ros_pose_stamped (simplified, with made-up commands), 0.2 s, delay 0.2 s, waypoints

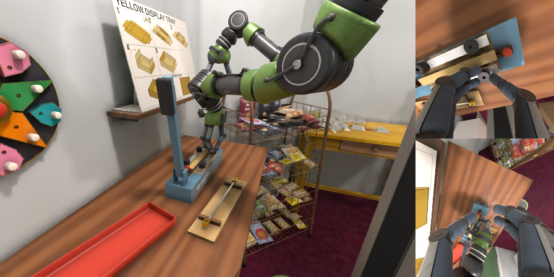R 527 -255 292, 0 0 -100, -90 -44 0, 30, tips 0 -24 146, 12 23 147, -12 23 147. L 486 -97 86, 2 6 -100, -46 -89 -7, 14, tips 0 16 145, 12 -14 146, -12 -15 146. Base. Camera 272 569 382, 31 -88 -35, -94 -34 2
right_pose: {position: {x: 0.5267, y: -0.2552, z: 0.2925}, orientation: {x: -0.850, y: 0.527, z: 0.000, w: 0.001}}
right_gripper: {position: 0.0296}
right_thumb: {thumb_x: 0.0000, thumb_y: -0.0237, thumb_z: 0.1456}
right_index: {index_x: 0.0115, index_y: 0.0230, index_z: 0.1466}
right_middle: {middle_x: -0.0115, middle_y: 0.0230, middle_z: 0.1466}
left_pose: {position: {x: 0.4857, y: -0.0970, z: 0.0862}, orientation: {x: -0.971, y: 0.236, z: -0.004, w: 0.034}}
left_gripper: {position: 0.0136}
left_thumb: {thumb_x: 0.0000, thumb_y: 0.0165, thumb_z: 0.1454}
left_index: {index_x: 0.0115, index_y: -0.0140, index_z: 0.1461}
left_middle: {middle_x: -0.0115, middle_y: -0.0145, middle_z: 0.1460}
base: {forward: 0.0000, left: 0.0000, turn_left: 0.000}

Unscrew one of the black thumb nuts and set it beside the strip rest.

right_pose: {position: {x: 0.5267, y: -0.2557, z: 0.2930}, orientation: {x: -0.850, y: 0.527, z: 0.000, w: 0.000}}
right_gripper: {position: 0.0302}
right_thumb: {thumb_x: 0.0000, thumb_y: -0.0239, thumb_z: 0.1453}
right_index: {index_x: 0.0115, index_y: 0.0234, index_z: 0.1462}
right_middle: {middle_x: -0.0115, middle_y: 0.0234, middle_z: 0.1462}
left_pose: {position: {x: 0.4857, y: -0.0970, z: 0.0882}, orientation: {x: -0.967, y: -0.254, z: 0.005, w: 0.029}}
left_gripper: {position: 0.0009}
left_thumb: {thumb_x: 0.0000, thumb_y: 0.0062, thumb_z: 0.1413}
left_index: {index_x: 0.0115, index_y: -0.0088, index_z: 0.1440}
left_middle: {middle_x: -0.0115, middle_y: -0.0073, middle_z: 0.1433}
base: {forward: -0.0007, left: 0.0002, turn_left: 0.000}
